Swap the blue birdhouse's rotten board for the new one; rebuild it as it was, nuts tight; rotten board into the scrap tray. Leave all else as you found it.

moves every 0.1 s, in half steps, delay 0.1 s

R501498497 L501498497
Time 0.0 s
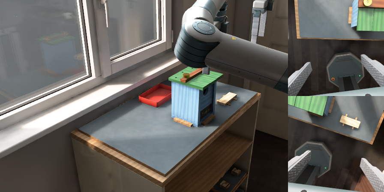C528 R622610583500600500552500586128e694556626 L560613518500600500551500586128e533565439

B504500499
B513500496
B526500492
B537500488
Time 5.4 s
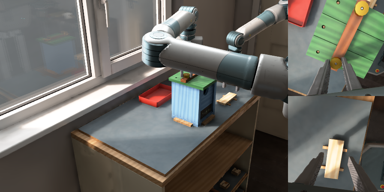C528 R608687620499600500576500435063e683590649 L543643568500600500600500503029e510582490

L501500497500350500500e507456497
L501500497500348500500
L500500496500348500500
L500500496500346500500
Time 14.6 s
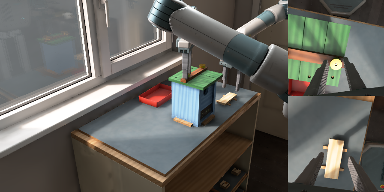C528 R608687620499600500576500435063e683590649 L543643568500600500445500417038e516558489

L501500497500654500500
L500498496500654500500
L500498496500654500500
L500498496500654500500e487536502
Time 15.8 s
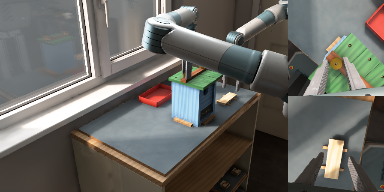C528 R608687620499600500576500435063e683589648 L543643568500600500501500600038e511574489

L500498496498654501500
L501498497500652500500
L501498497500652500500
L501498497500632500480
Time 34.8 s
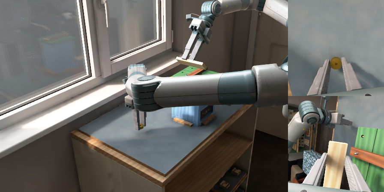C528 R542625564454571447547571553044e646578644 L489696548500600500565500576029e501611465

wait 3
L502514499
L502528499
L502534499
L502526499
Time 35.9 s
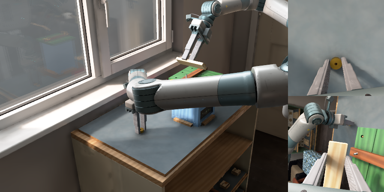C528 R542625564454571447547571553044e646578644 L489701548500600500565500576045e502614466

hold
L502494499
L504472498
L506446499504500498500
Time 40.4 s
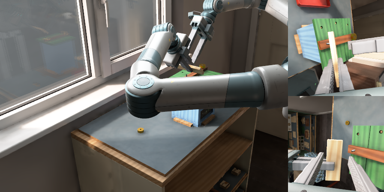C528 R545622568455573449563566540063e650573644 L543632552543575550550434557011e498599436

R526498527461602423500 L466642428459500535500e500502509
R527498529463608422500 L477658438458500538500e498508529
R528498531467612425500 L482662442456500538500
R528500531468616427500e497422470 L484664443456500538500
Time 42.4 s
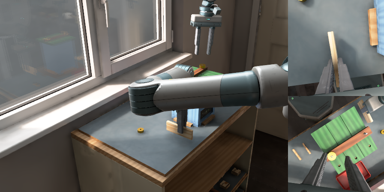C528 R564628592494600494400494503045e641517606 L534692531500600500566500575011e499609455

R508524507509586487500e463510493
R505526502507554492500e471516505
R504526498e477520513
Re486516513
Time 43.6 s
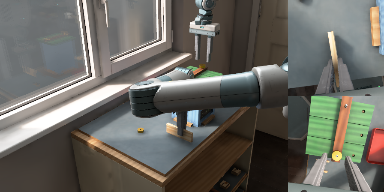C528 R565637594500600500431500572045e635524610 L534696531500600500566500575011e500612455

R502544499e473514499 L502506499502498499516
R504532498e478514501
Re486512502
L502500499500500500500
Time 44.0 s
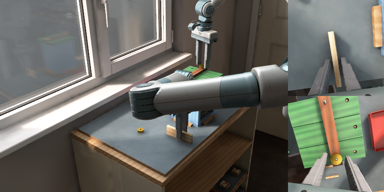C528 R565644594500600501450499587045e632525610 L534698531500600501565500576027e500613455

R502500499498492501472
R502498499500452500500
R503498496500404500500e516572576
R503498496500364500500e526616612
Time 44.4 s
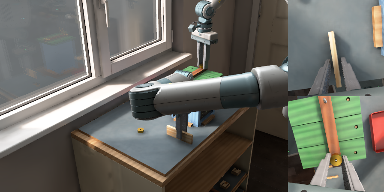C528 R565644595500600500440499580028e633528613 L534698531500600500565500576027e500613455

R503498496498348501500e526642620
R502498499498342501500
R502498499498340501500
R501498497498338501500
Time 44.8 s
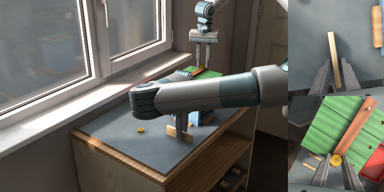C528 R565644595500600501401500510028e637546629 L534698531500600500565500576027e500613455

R501498497500340500500
R501498497500342500500
R501498497500344500500
R501498497500346500500e497540517
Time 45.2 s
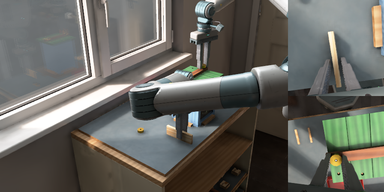C528 R565644595500600500429500429028e638555634 L534698531500600500565500576027e500613455

R501498497500348500500
R502498499500348500500
R502498499500348500500e496532511
R502498499500348500500
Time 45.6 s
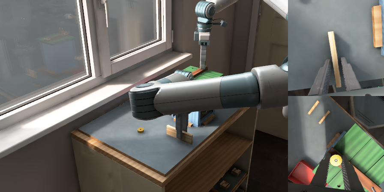C528 R565644594499600500507500400028e638560636 L534698531500600500565500576027e500613455

R502498499500348500500
R502498499502346499500e493530508
R502498499502346499500
R502498499502348499500e494524507
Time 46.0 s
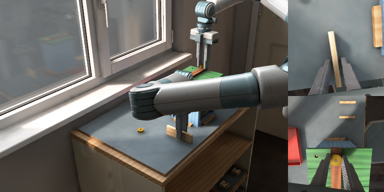C528 R565644594500600500579500439028e638565638 L534698531500600500565500576027e500613455

R502498499500348500500
R500498500500348500500
R500498500500348500500e496524506
R500498500500348500500
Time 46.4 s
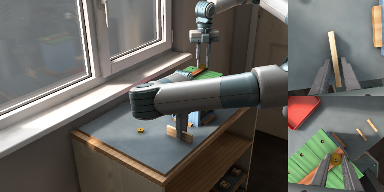C528 R565644594500600500598500519028e637569639 L534698531500600500565500576027e500613455

R500498500501348502500
R502498499501346502500e495522503
R501498497501346502500
R499498498500358500500
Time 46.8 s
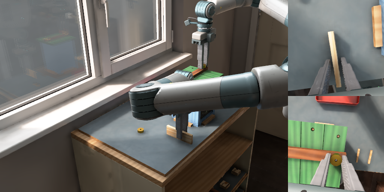C528 R565644595500600500550500586028e637573640 L534698531500600500565500576027e500613455

R499498498500398500500
hold
hold
hold
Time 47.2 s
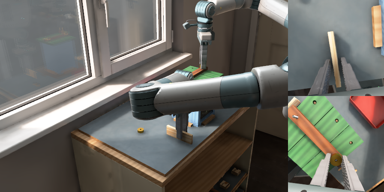C528 R565644595500600500499500600028e637575640 L534698531500600500565500576027e500613455

hold
R501498497501508502510
R501498497501548502500e498488496
R501498497500594500500
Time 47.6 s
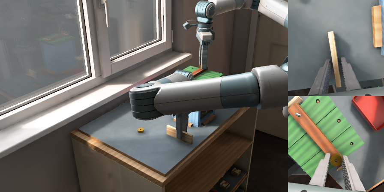C528 R565644595500600500499500600038e637574640 L534698531500600500565500576027e500613455

R501498497500630500500
R501498497500646500500e497480495
R501498497500650500500
R502498499500652500500
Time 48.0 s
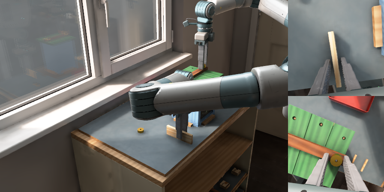C528 R565644594500600500563500578038e637571639 L534698531500600500565500576027e500613455

R502498499498654501500e502478495
R504498498498654501500
R504498498500654500500
R503498496500652500500e498476492
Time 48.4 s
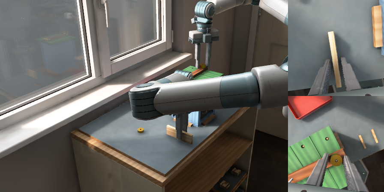C528 R565644595500600500600500504038e637567638 L534698531500600500565500576027e500613455

R501498497500652500500
R502498499501654502500
R502498499501654502500e499472489
R502498499500654500500
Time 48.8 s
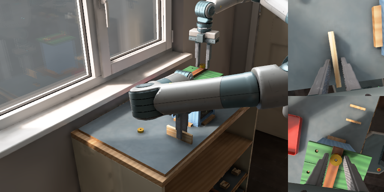C528 R565644594500600500569500427038e638563637 L534698531500600500565500576027e500613455

R502496499500654500500
R501496497500654500500e496470486
R501498497500652500500
R502498499500652500500e497466484
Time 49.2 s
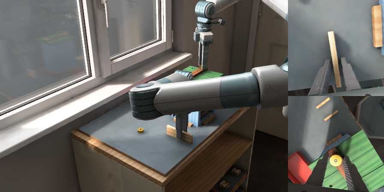C528 R565644594500600500490500401038e638558635 L534698531500600500565500576027e500613455

R502498499500654500500
R502498499500654500500
R502498499500654500500e492464479
R501498497500656500500
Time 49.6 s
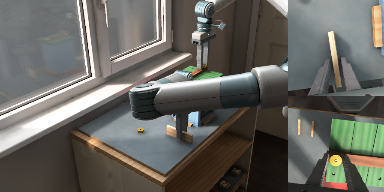C528 R565644595500600500418500442038e638552632 L534698531500600500565500576027e500613455

R502498499500658500500
R501498497500660500500
R502498499500644500480
R502498499500560500500e491484486
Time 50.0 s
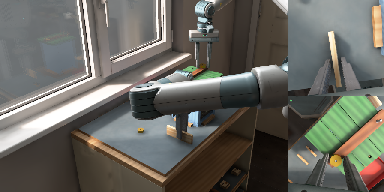C528 R565644594500600500403500526037e637546629 L534698531500600500565500576027e500613455

R502498499500466500500
R502498499502390499500
R502498499500356500500
R502498499500346500500e500544524
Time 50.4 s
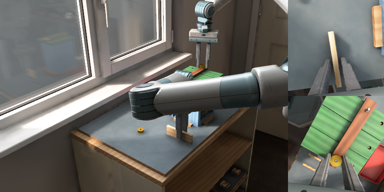C528 R565644594500600500401500512028e637549630 L534698531500600500565500576027e500613455

R502498499500344500500
R502498499500346500500
R502498499500346500500e497538517
R499498498500346500500
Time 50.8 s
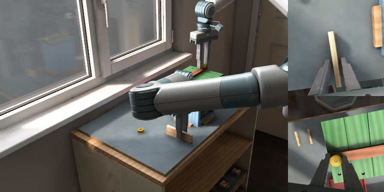C528 R565644594500600500426500432028e638555634 L534698531500600500565500576027e500613455

R499498498500346500500
R499498498500346500500e498534514
R499498498500346500500 L501498497
R499498498500346500500
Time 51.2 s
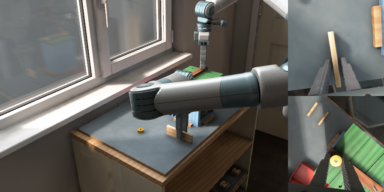C528 R565644595500600500503500400028e637560636 L534698531500600500565500576027e500613455

R501498497500346500500e498530510
R501498497500348500500
R500498496500348500500
R500498496500346500500e498528510
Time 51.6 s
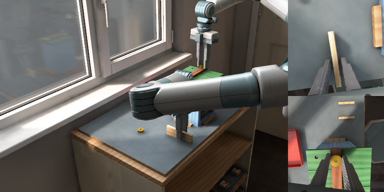C528 R565644595500600501577500436028e637565637 L534698531500600500565500576027e500613455

R500498496500346500500
R500498496500346500500
R500498496500346500500e496526506
R502498495500346500500
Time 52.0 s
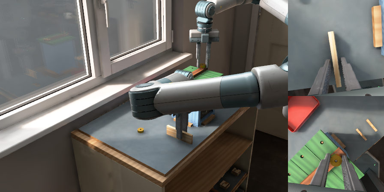C528 R565644595500600501599500516028e637569639 L534698531500600500565500576027e500613455

R502498495500346500500
R503498496500346500500e495522504
R503498496500346500500
R503498496500354500500
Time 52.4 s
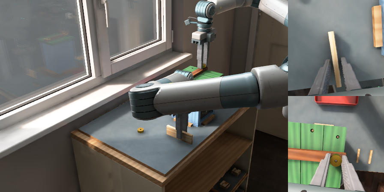C528 R565644595499600500552500585028e637573640 L534698531500600500565500576027e500613455

R503498496500394500500
R503498496500440500500
hold
hold
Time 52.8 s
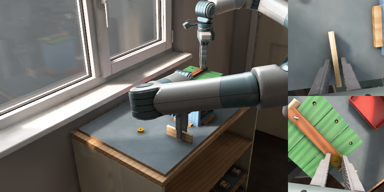C528 R565644595499600500499500600028e637575640 L534698531500600500565500576027e500613455

hold
hold
R504498498500548500510e496490495
R504498498500596500500
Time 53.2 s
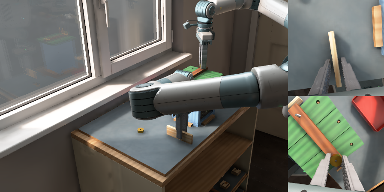C528 R565644595499600500498500600028e637575640 L534698531500600500565500576027e500613455

R503498496500634500500
R501498497500648500500e497478493
R501498497500652500500
R502498499500652500500
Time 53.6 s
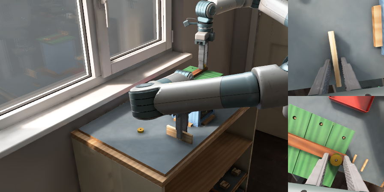C528 R565644594499600500563500578038e637571639 L534698531500600500565500576027e500613455

R502496499498652501500e499480494
R502498499498652501500
R502498499500654500500e498474492
R501498497500654500500
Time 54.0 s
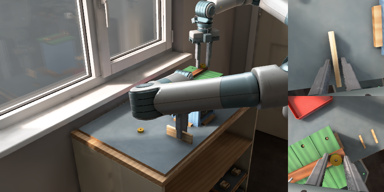C528 R565644595500600500600500504038e638568638 L534698531500600500565500576027e500613455

R501498497500654500500e498472490
R502498499500654500500
R502498499500654500500
R502498499500654500500e500474491
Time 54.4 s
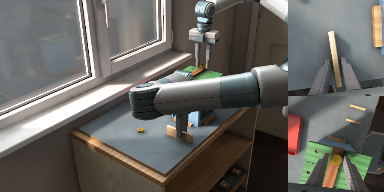C528 R565644594500600500568500427038e637563637 L534698531500600500565500576027e500613455

R501498497501652502500
R501498497501652502500e498468486
R501498497500652500500
R502498499500654500500
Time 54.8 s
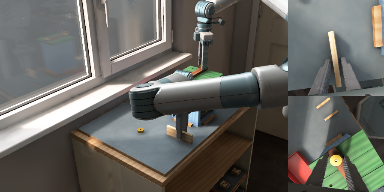C528 R565644594500600500490500400038e638558635 L534698531500600500565500576027e500613455

R502498499500654500500e495468485
R502498499500654500500
R502496499500654500500
R503498496500656500500e494462478
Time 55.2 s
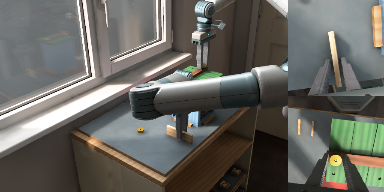C528 R565644595500600500418500442038e637553633 L534698531500600500565500576027e500613455

R502498499500658500500
R502498499500660500500
R502498499500644500479
R502498499500562500500e492484488
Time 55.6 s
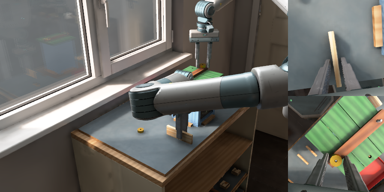C528 R565644595500600500403500526038e637546629 L534698531500600500565500576027e500613455

R502498499500466500500
R502498499500390500500
R502498499500354500500
R502498499500344500500e499542521
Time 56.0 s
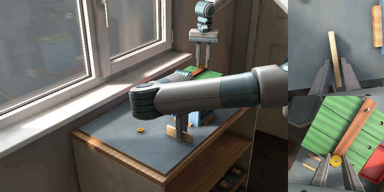C528 R565644594500600500401500512029e637549631 L534698531500600500565500576027e500613455

R502498499501344502500
R502498499501346502500
R501498497501346502500
R501498497501346502500e496536515
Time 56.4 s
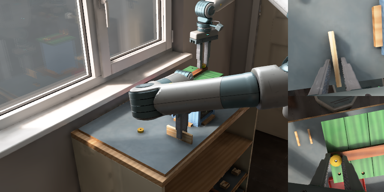C528 R565644595500600500427500432029e638555634 L534698531500600500565500576027e500613455

R501498497501346502500
R501498497500348500500
R501498497500348500500e496532511
R501498497500346500500
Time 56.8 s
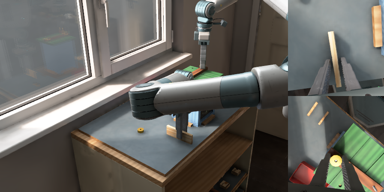C528 R565644595500600500503500400029e638561636 L534698531500600500565500576027e500613455

R501498497500346500500
R501498497500346500500e495530509
R501498497500346500500
R501498497500346500500
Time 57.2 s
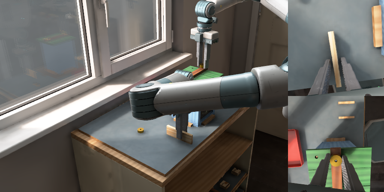C528 R565644595500600500577500437029e638565638 L534698531500600500565500576027e500613455

R501498497500346500500e494526507
R501498497500348500500
R501498497500348500500
R501498497500346500500e493524503
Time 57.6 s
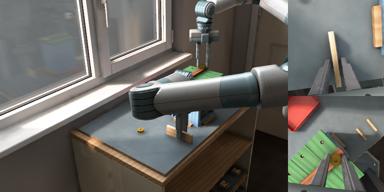C528 R565644595500600500599500516029e637569639 L534698531500600500565500576027e500613455

R503498496500346500500
R503498496500346500500
R503498496500346500500e495524504
R503498496500354500500
